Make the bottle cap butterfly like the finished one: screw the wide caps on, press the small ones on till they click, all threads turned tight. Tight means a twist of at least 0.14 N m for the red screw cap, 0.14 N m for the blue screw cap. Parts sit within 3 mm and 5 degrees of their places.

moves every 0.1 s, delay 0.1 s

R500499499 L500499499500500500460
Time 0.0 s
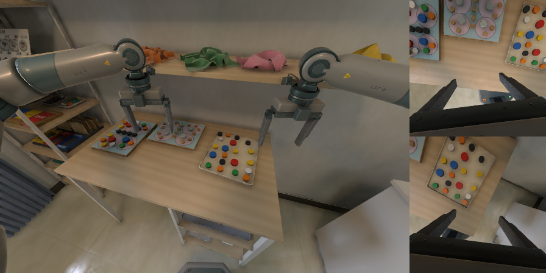C540 R569588345500600500600500500128e641533302 L449585359500600500600500500128e376530317

L500503499500498500460
L500510499500495500460
L500520499500491500460
L499529499500486500500
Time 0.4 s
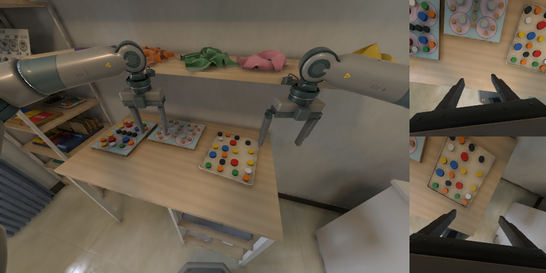C540 R569588345500600500600500500128e641533302 L449587359500600500600500503066e376531317

L499537499500483500500
L500541499500481500500
L499543499500480500500
L500542498501480500500e498520502
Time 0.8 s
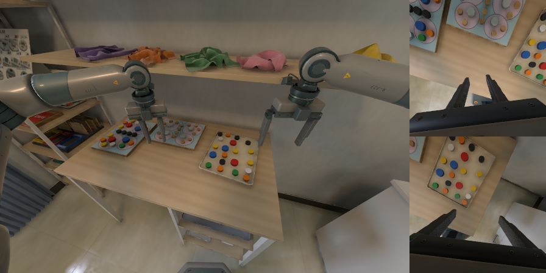C540 R569588345500600500600500500128e641533302 L449600359500600499597500523050e375537318

L500542498501480500500e499518502
L500542499501480500500
L500542499500480500500
L500541499500481499500
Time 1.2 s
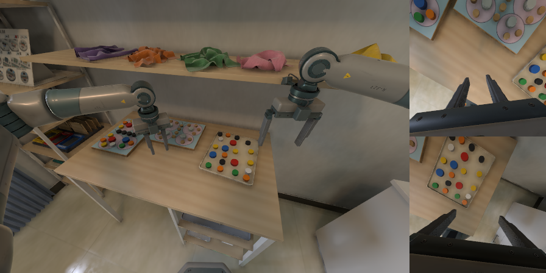C540 R569588345500600500600500500128e641533302 L449615359500600500589500546050e375543318

L499535499500483499500
L499528499500487500500
L500518499501491500500
hold
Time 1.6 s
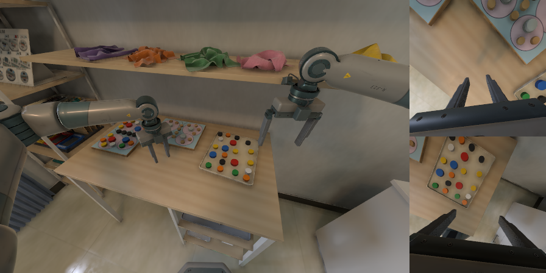C540 R569588345500600500600500500128e641533302 L449627359500600499578500562050e374550319

hold
L499499499500500500500
L499499499
hold
hold
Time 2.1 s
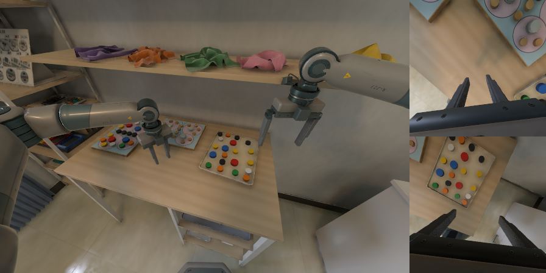C540 R569588345500600500600500500128e641533302 L449628359500600500577500564050e374551319

Re499502502 Le501514500
Le499525499
Le500532499
L500500499e501532499
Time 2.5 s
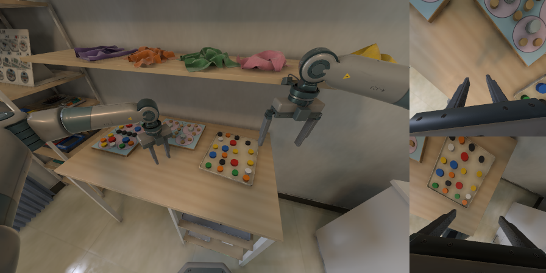C540 R569588345500600500600500500128e641534302 L449628359500600500577500564050e374555319

Le503527500
hold
hold
hold
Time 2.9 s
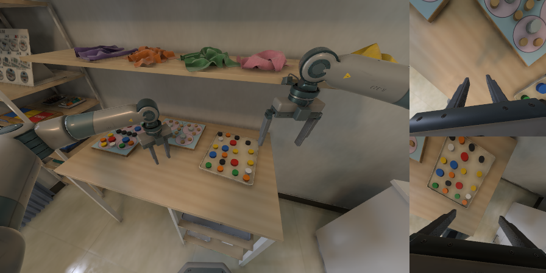C540 R569588345500600500600500500128e641534302 L449628359500600500577500564050e375564318

hold
B500500499
B500502494
B499505484
B499509471
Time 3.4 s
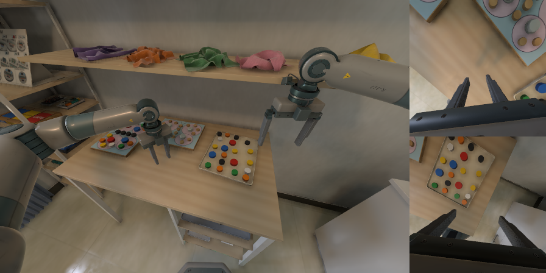C540 R569588345500600500600500500128e641534303 L449628359500600500577500564050e374564317

B499513460
B499516450
B498519442
B498521434
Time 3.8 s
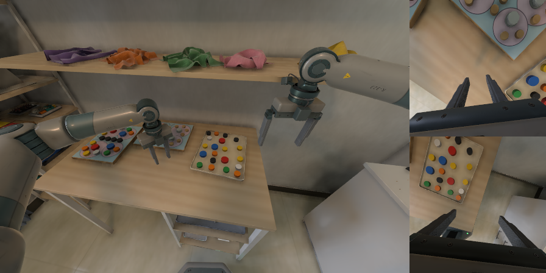C540 R569588345500600500600500500128e640534306 L449628359500600500577500564050e373564315

B498524428
B498525423
B498526419
L499499499 B498526418
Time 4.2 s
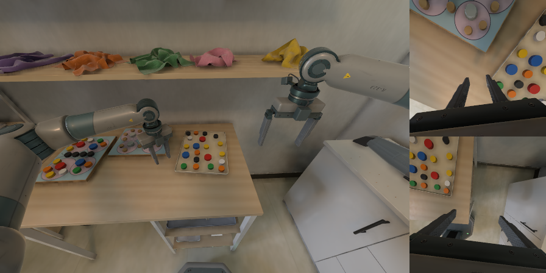C540 R569588345500600500600500500128e640534307 L449628359500600500577500564050e373564315

B499526418
B499525421
B498524424
B498522430
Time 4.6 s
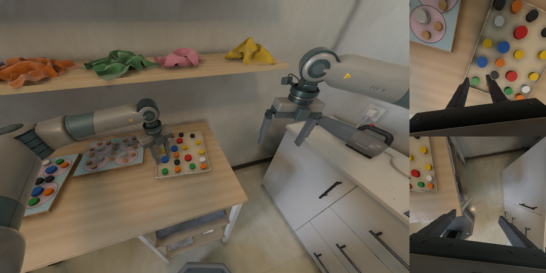C540 R569588345500600500600500500128e640534306 L449628359500600500577500564050e373564315

B498520436
B499518445
B498515454
B499511465
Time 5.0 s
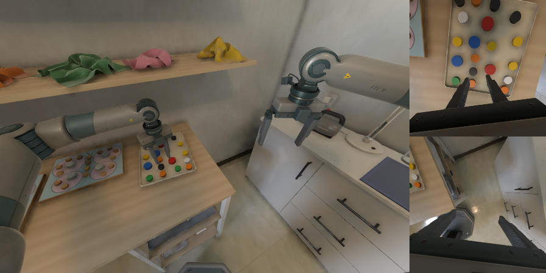C540 R569588345500600500600500500128e641534302 L449628359500600500577500564050e375564318

B499507476
B500504487
hold
hold
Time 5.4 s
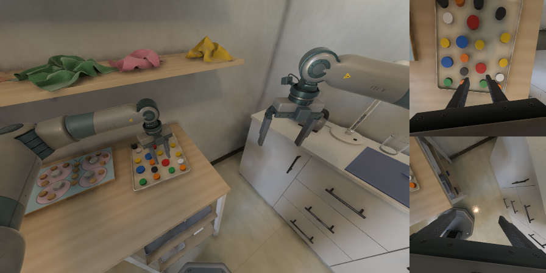C540 R569588345500600500600500500128e641534302 L449628359500600500577500564050e375564318

L500500499500498500500
L500505500500486500500
L499510501500472500500
L499513502500454500500
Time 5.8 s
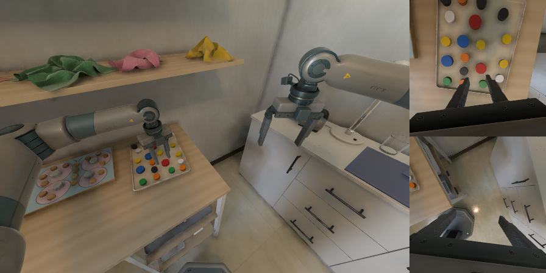C540 R569588345500600500600500500128e641534302 L449629359500600500571500570050e375564318

L498512503500442500500
L498508504500435500500
L498503505500432500500
L498500505501431500500
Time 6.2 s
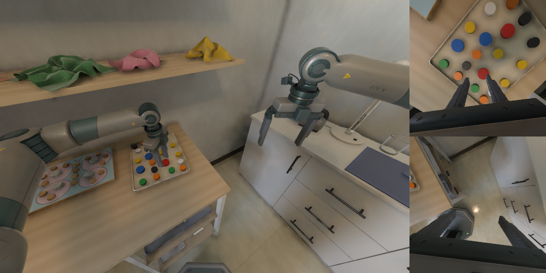C540 R569588345500600500600500500128e641534302 L448633361500600499511501599050e375568318

L498499505501431500500e502503501
L497499505500432500500
L497499505500432500500
L498499505500431500500
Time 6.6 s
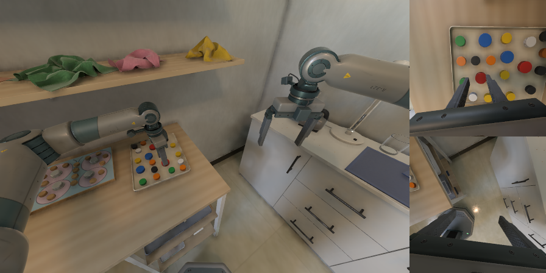C540 R569588345500600500600500500128e641534302 L447633363500600499435501576050e375570318

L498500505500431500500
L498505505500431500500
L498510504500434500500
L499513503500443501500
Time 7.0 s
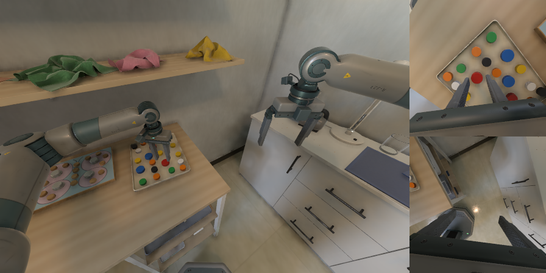C540 R569588345500600500600500500128e641534302 L447634365501600500400501503050e376572318

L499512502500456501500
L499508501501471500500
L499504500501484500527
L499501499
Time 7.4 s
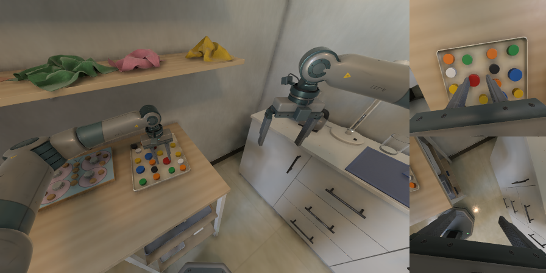C540 R569588345500600500600500500128e641534302 L446638366500600500411500455050e377576317

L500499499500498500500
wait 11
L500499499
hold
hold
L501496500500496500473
